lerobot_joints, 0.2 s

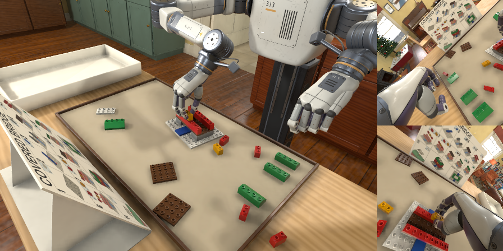R joints 85 20 -94 102 47 -90 97, 560 -15 81, 1 0 -100, 98 -22 1, 10, tips 15 33 124, 24 58 125, 7 59 125, -10 43 56, -22 42 51. L joints 78 75 -68 118 72 -69 34, 520 316 181, 0 0 -100, -98 18 0, 15, tips 17 -26 106, 17 -68 108, 6 -43 74, -10 -40 66, -22 -39 59. Torso joints 651. Base. Camera 1029 460 519, -57 -57 -59, -72 69 3
{"right_j1.pos": 85.2, "right_j2.pos": 19.6, "right_j3.pos": -94.0, "right_j4.pos": 102.4, "right_j5.pos": 47.1, "right_j6.pos": -90.1, "right_j7.pos": 97.4, "right_grip.pos": 11, "right_thumb_x.pos": 15.3, "right_thumb_y.pos": 33.0, "right_thumb_z.pos": 123.9, "right_index_x.pos": 23.6, "right_index_y.pos": 58.0, "right_index_z.pos": 125.4, "right_middle_x.pos": 7.1, "right_middle_y.pos": 58.7, "right_middle_z.pos": 125.2, "right_ring_x.pos": -10.5, "right_ring_y.pos": 43.2, "right_ring_z.pos": 55.8, "right_little_x.pos": -22.1, "right_little_y.pos": 42.1, "right_little_z.pos": 51.0, "left_j1.pos": 77.7, "left_j2.pos": 74.8, "left_j3.pos": -67.8, "left_j4.pos": 118.1, "left_j5.pos": 71.7, "left_j6.pos": -69.3, "left_j7.pos": 34.4, "left_grip.pos": 15, "left_thumb_x.pos": 17.5, "left_thumb_y.pos": -25.8, "left_thumb_z.pos": 106.4, "left_index_x.pos": 17.3, "left_index_y.pos": -67.9, "left_index_z.pos": 107.7, "left_middle_x.pos": 6.3, "left_middle_y.pos": -43.4, "left_middle_z.pos": 74.0, "left_ring_x.pos": -9.6, "left_ring_y.pos": -40.1, "left_ring_z.pos": 65.8, "left_little_x.pos": -21.5, "left_little_y.pos": -39.0, "left_little_z.pos": 59.2, "t1.pos": 650.7, "forward.pos": 0.0, "left.pos": 0.0, "turn_left.pos": 0.0}

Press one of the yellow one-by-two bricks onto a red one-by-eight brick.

{"right_j1.pos": 84.5, "right_j2.pos": 19.4, "right_j3.pos": -94.4, "right_j4.pos": 101.6, "right_j5.pos": 46.4, "right_j6.pos": -89.4, "right_j7.pos": 97.3, "right_grip.pos": 0, "right_thumb_x.pos": 17.0, "right_thumb_y.pos": 50.6, "right_thumb_z.pos": 117.8, "right_index_x.pos": 21.8, "right_index_y.pos": 48.1, "right_index_z.pos": 121.7, "right_middle_x.pos": 5.9, "right_middle_y.pos": 50.7, "right_middle_z.pos": 121.6, "right_ring_x.pos": -10.2, "right_ring_y.pos": 42.6, "right_ring_z.pos": 55.9, "right_little_x.pos": -21.5, "right_little_y.pos": 41.7, "right_little_z.pos": 51.0, "left_j1.pos": 77.7, "left_j2.pos": 74.6, "left_j3.pos": -67.8, "left_j4.pos": 117.9, "left_j5.pos": 71.7, "left_j6.pos": -69.3, "left_j7.pos": 34.3, "left_grip.pos": 16, "left_thumb_x.pos": 17.5, "left_thumb_y.pos": -25.7, "left_thumb_z.pos": 106.4, "left_index_x.pos": 17.4, "left_index_y.pos": -68.0, "left_index_z.pos": 108.1, "left_middle_x.pos": 6.3, "left_middle_y.pos": -43.4, "left_middle_z.pos": 74.1, "left_ring_x.pos": -9.7, "left_ring_y.pos": -40.7, "left_ring_z.pos": 65.6, "left_little_x.pos": -21.4, "left_little_y.pos": -38.9, "left_little_z.pos": 58.7, "t1.pos": 650.6, "forward.pos": 0.0, "left.pos": 0.0, "turn_left.pos": 0.0}
